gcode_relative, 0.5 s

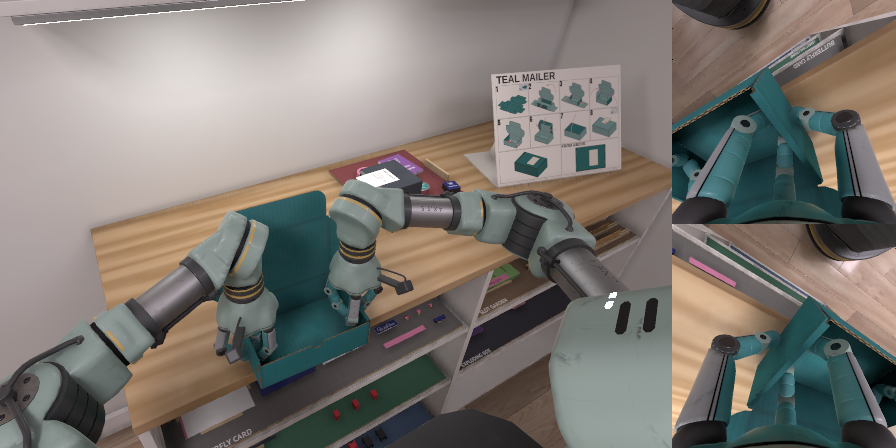R 505 -131 28, 0 0 -100, -1 100 0, 10, tips 0 -14 143, 7 10 143, -8 10 143. L 511 58 28, -1 -1 -100, 1 100 -1, 1, tips 0 16 142, 5 -1 146, -5 -1 145. Base. Camera 67 169 650, 68 -40 -62, -49 -87 3

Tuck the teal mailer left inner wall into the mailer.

T1 G91 G1 X-0.5 Y0.0 Z38.2 A0.0 B0.0 C0.0 S51.8
T1 M100 (thumb) 0.0 -15.3 2.1
T1 M100 (index) 22.7 8.2 3.7
T1 M100 (middle) -17.7 6.8 3.6
T2 G91 G1 X0.0 Y0.0 Z0.0 A0.0 B0.0 C0.0 S25.4
